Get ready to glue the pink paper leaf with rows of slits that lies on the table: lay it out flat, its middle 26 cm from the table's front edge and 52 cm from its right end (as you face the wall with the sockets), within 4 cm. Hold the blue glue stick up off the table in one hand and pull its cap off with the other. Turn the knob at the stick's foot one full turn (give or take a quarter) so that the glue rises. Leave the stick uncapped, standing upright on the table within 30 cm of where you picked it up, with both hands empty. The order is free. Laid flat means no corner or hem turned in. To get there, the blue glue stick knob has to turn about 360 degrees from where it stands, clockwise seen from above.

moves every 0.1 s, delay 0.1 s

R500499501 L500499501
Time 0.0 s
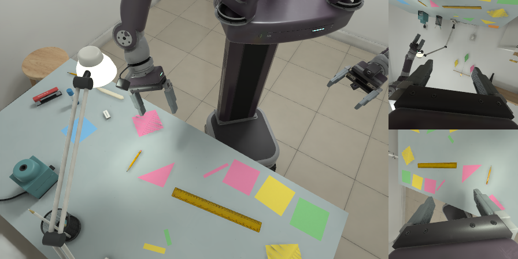C557 R472654367523591464406529514094e490545411 L612652380418509443558504418094e666579406

R505504505
R512511511
R515521518500501501500
R515529524
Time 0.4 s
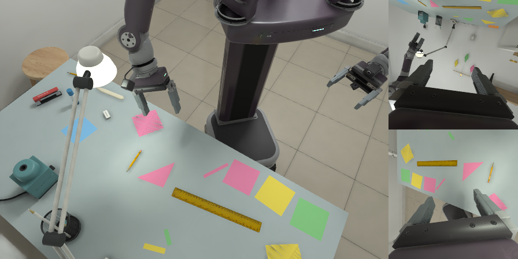C557 R475658369523591464405529514094e491546411 L612652380418509443558505418094e666579406

R505535526501503503500
R489537524501505506490
R478538523502507507500
R474538523502507507460
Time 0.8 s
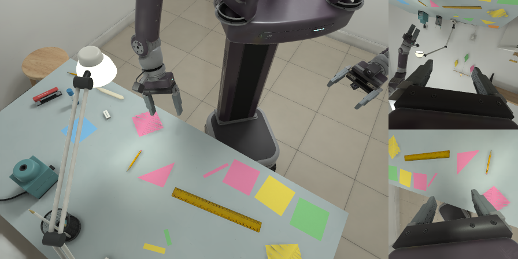C557 R473675380514592464405523521084e486557414 L612651380418509443558505418094e666579406

R474538522502507507460
R474538522502507508469
R473538522502507508500
R473537523502507508500
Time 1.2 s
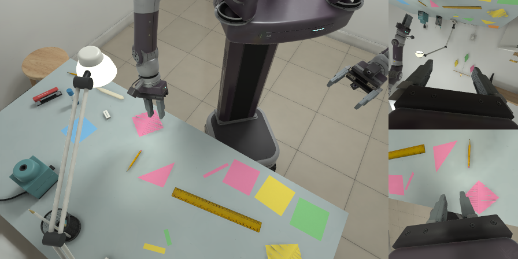C557 R463692389502594466406513531023e481572418 L612651380418509443558505418094e666579406

R473535522502508508500
R474534520502507508500
R479528517501506507500
R485520513501504506500
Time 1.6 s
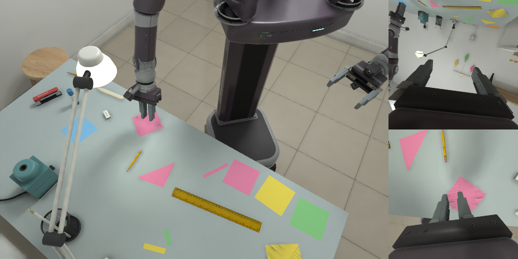C557 R453705397492595469408505539023e479583422 L612651380418509443558505418094e666579406

R490511508501503504500
R494505504
hold
hold
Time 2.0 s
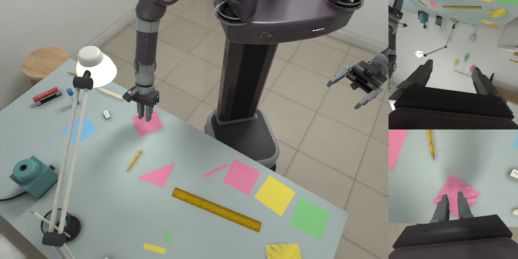C557 R450710400487595470409501542023e480590425 L612651380418509443558505418094e666579406

hold
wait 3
R501498501
hold
hold
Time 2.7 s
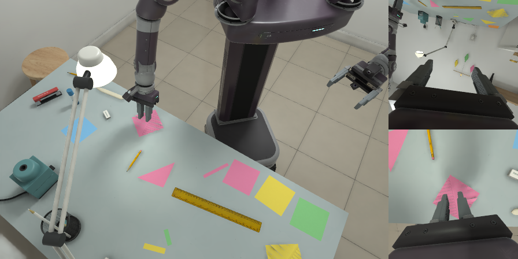C557 R450710400487595470409500542023e480590425 L612651380418509443558505418094e666579406

R500501500
R500510500
R499519501
R499521501
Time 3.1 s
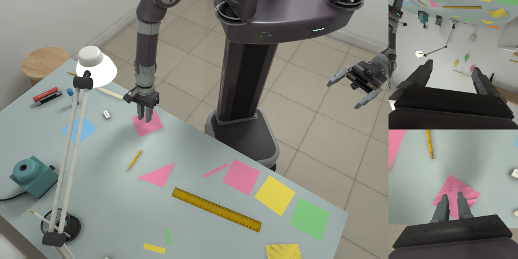C557 R450713400487595470409500542023e480592425 L612651380418509443558505418094e666579406

R500518501
R500513501
R500508501
R500505501
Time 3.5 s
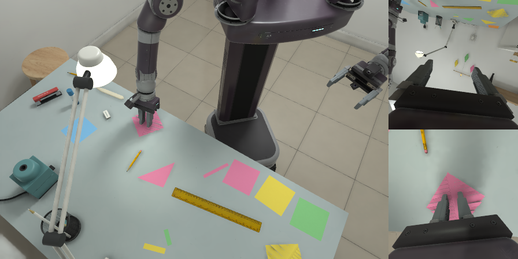C557 R449720400487595470409500542023e479600425 L612651380418509443558505418094e666579406

R501506501 L501500501
hold
R501506501500500500500
hold
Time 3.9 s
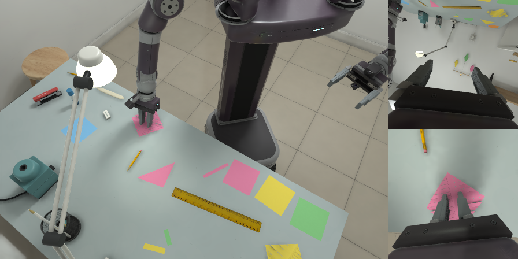C557 R449720400486594470409500542023e480601425 L612652380418508443558505418094e666579406

hold
R491504491499500500500
R482502482498500501500
R475502475497500502500
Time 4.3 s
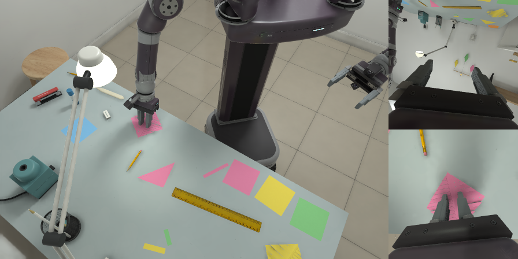C557 R446720397486594469409500542023e477602423 L612652380418509443558505418094e666579406

R474502473496500502500
R473502473496500502500
R473502473496500502500
R473502473495500502500
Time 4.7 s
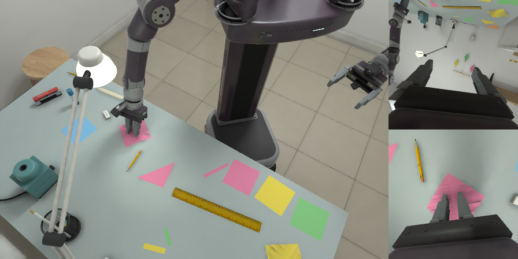C557 R435720386483592464409500542023e472604418 L612652380418509443558505418094e666579406

R472502473495500502500
R472502473495500502500
R473502474496500502500
R478502477496500502500
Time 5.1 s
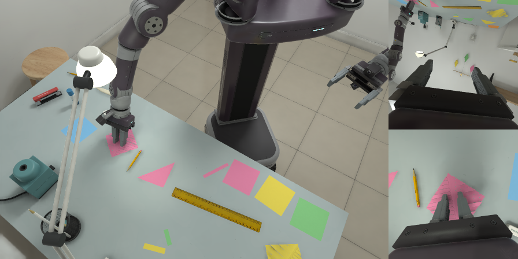C557 R423719375481589459409500542023e467609414 L612652380418509443558505418094e666579406

R483502482497500502500
R489502489
R495502495499500501500
hold
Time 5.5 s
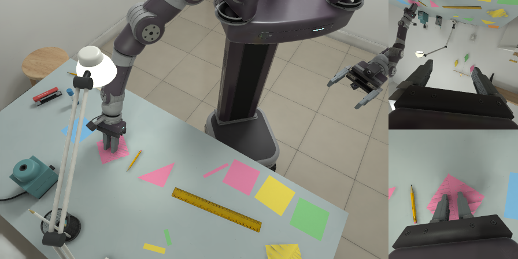C557 R418719371480588457409500542023e466612412 L612652380418509443558505418094e666579406

hold
R499488501499501500500 L495499500496502499500
R497474505498502500500 L490498499492504497500
R490464516495506501500 L486497499488506496500
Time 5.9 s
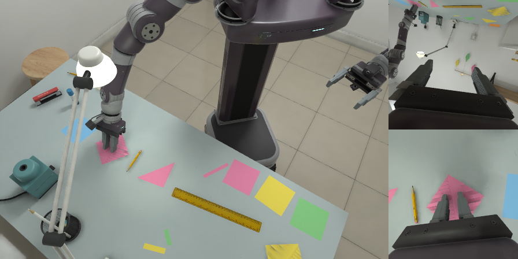C557 R417716371479587456410500543023e466611413 L610651380417508444556501417094e665579405

R484463529492511502500 L484497499486508495500
R479468538490514503500 L483498500485509495500
R477476541489515503509 L482498500485508495500
R476483542489515504500 L482498499485508495500
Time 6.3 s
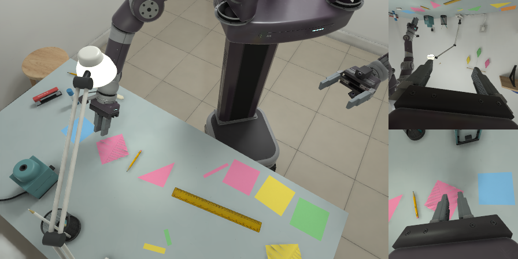C557 R409702385467579449419504559028e467600425 L602651379411502454544477413094e658581400

R476488541490516506525 L482498498485508494500
R476492541492516507500 L482498498485508494500
R477495540493517508508 L482498499484508495500
R478499540494517509500 L483498499485509495500
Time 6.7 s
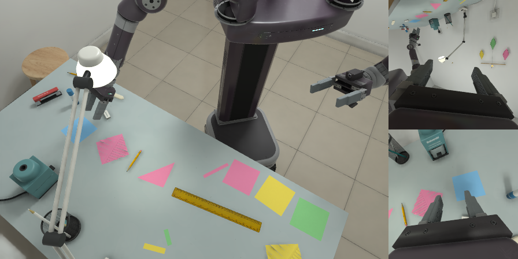C557 R400699400450570449432505573061e469601434 L595650378407501464533457416094e652581398

R478502540495517509500 L483499499485509495500
R478505539496517509500 L483499498485508494500
R479508538497518509500 L482499499485508494500
R481511538498518509500 L482499498485508495500
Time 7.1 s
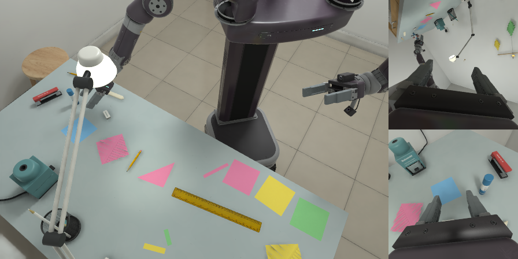C557 R390701419429558461454503589061e474613442 L586650377403502477516435426094e643580395

R482511536499517508500e497521506 L483499498485508495496e490500496
R487509528500514507500 L485499499485508495500
R491506520501510505500 L485499499487507495500
R495503512501506503500 L488499499489506496500
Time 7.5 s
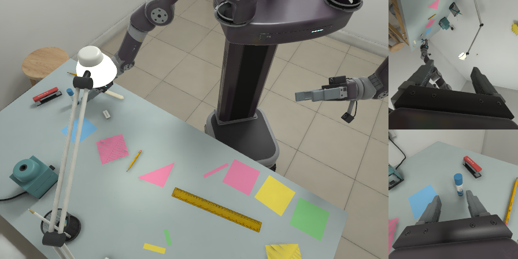C557 R384705430418551475472500596061e474621444 L579650376401505488503420440090e636579393

Re494500500 L492499500492504497500
L497499500496502499500
hold
R501499501 L501500501
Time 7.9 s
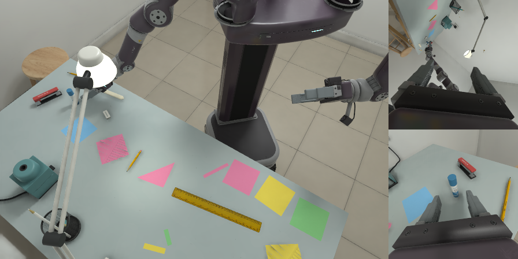C557 R383706432416550478474500597061e473621444 L576649376401506492499415447090e634578393

hold
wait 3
L502499501
hold
hold
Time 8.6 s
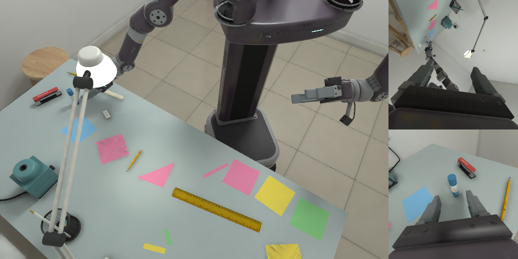C557 R383706432416550478474500597061e473621444 L577649376401506492499416446090e634578393

hold
R492504499
R482510497
R475515495
R474516494
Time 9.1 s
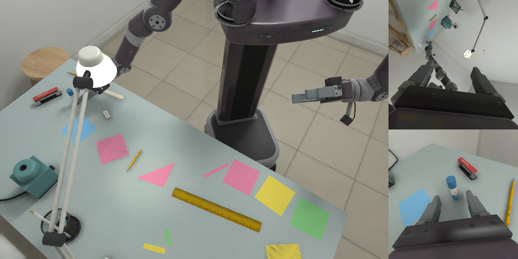C557 R377710431417550477474500597061e470628443 L577649376401506492499416446090e634578393

R479512495
R486508496
R492503498
hold
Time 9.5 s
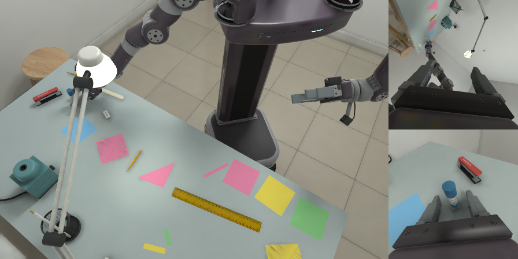C557 R369714429417550477474500597061e468638442 L577649376401506492499416446090e634578393

hold
hold
hold
R500499500500500500460
R500499500500500500460
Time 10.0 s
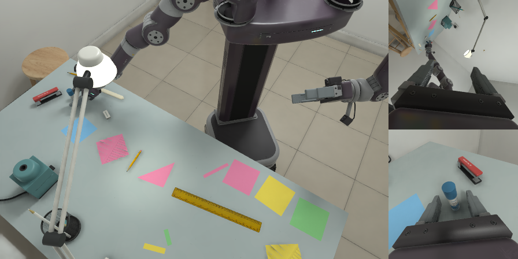C557 R369714429416550478474500597061e468638442 L577649376401506492499416446090e634578393

R501499501499500500460
hold
hold
hold
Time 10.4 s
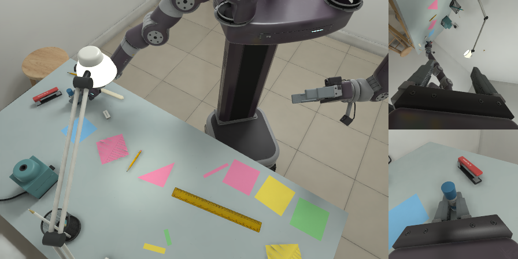C557 R369714429417550477474501597018e468638442 L577649376401506492499416446090e634578393

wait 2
R502485499 L494500500496502498500
R504471495501498500500 L487501499492504497500
R511464484502492500500 L482501498488506496500
R521468473503487499500 L479502498486508495500
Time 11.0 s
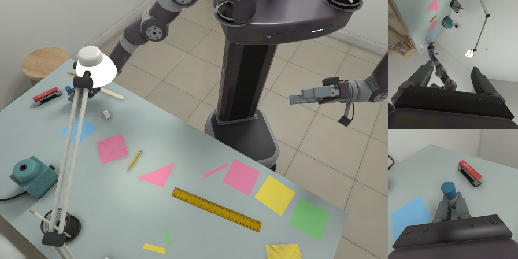C557 R370709428417550477473500596018e468631442 L574650376400508494496413451090e631578393

R527476464503483499500e493458492 L477502498485508495500
R531486460503481499500 L476502497485508495500
R533491460504480499500 L476502497485508494500
R535493462504480498500 L476503497485508494500
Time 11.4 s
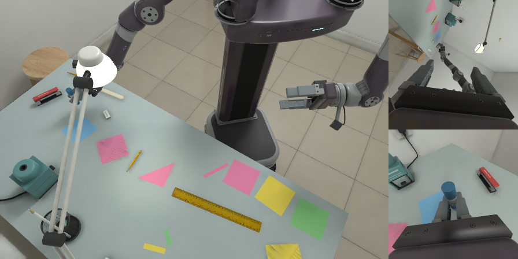C557 R381699412425553460450495587018e467612438 L562651375401516505484405475090e621576392

R537491463503480499500 L477502497485508494500
R540491464503480499500 L477502498485508494494
R542491466503480499500 L477502497485508495500
R543491467504480498500 L476502497484508495483
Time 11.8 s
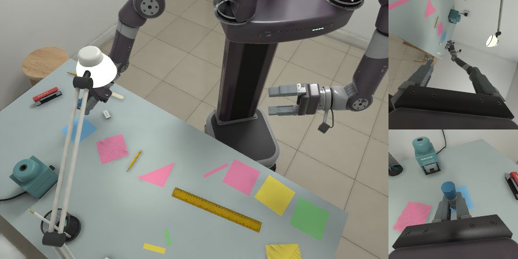C557 R396696397439557445429491570018e468603434 L552652373404526513474403499084e613574393

R544491469504480498500 L477502497484508495500
R546491470503480499500 L477502497485508494487
R548491473503480499500 L477502497485507494500
R550491475503480498500 L477502496485507494491
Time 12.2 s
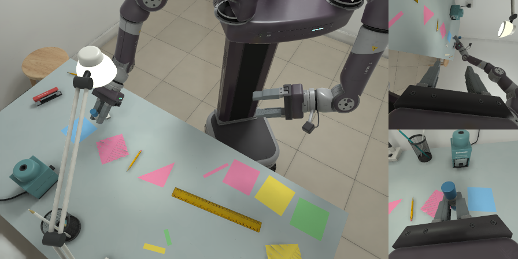C557 R414693384456561434412489547018e471595429 L542654372408536518469408524060e605573395

R551490477504480498500 L477502496485508495500
R553490479504480499500 L477502496485508495496
R554490481503480499500 L478502496484508494500
R554490484503480498500 L478503496484508494500
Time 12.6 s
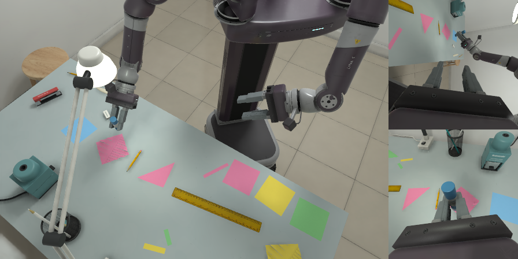C557 R435689374476566429403488521018e476587424 L531655370414547519467419548047e598572397

R554489487504480498500 L477502496485508495500
R555490489504480498500 L477502496485508495500
R557490491503480498500 L477502496485507495500
R557489493503480498500 L477502496484507495500
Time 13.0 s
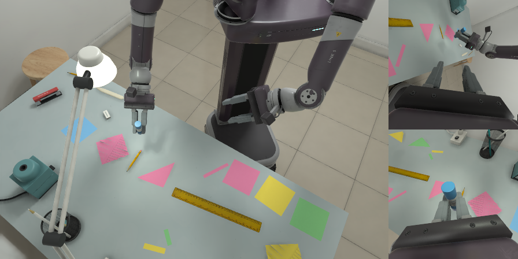C557 R457685368497571429401489493018e481579418 L521657368420557518469434569047e590573399

R557488496504480499500 L477502496484508494500
R557488499504480499500 L477502496485508494500
R556489501504481498500 L478501495485507495500
R552490502503482498500 L480501496486507495500
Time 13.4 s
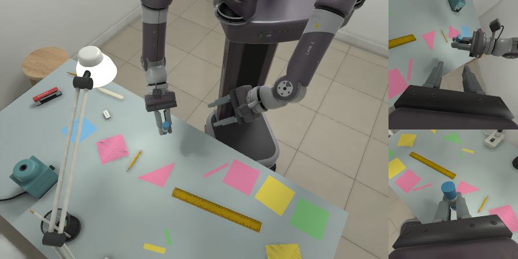C557 R480681366517575436406491466018e489571414 L511658366427567514473454585047e583575401

R542491502502485498500 L485501497489506496500
R530493502502490498500 L490501498492503498500
R517496502501494499500 L495500500495501499500
R508498501 L498499501498501499500
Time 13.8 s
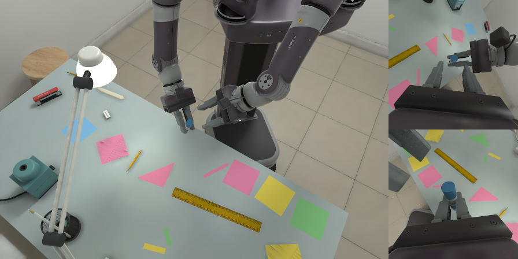C557 R496678366529577443414495449018e493567411 L505659364431572509478468592047e580576403

hold
hold
hold
L493508502501499499500
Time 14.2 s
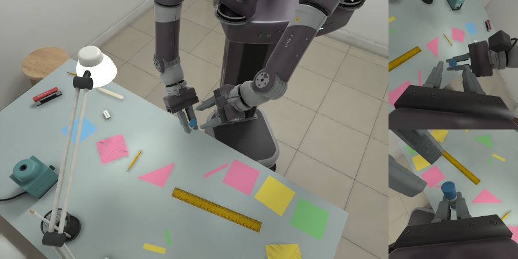C557 R497678365530576443415495448018e493567410 L504659364431572509479469593047e580576403

L485517504
L484519504501500499500
L487514503
L492508502
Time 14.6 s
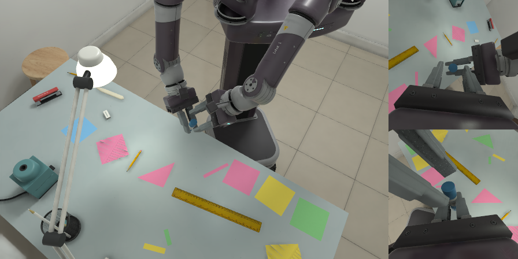C557 R496678365530576443415495448018e493567410 L499665365433573510478468592047e576583402

L497503502
L500500502500499500500
hold
hold
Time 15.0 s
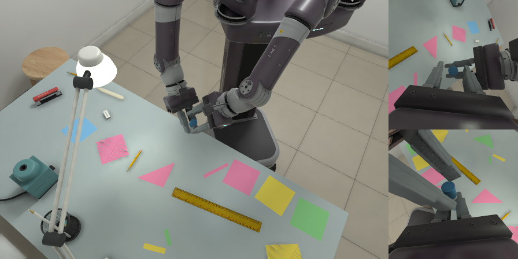C557 R497678365530576443415495448018e493568410 L497667365433573509477467592047e575586403

hold
hold
L501499502
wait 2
L500499503
L500500504500500500460
L501500503500500500460
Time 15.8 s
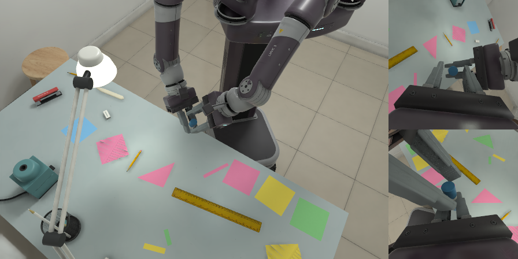C557 R497678366530576443415495448018e493568411 L497667365433573509477468592038e575585403

R501499501 L501500502500500500462
hold
L501498502
L501497502
L502495501
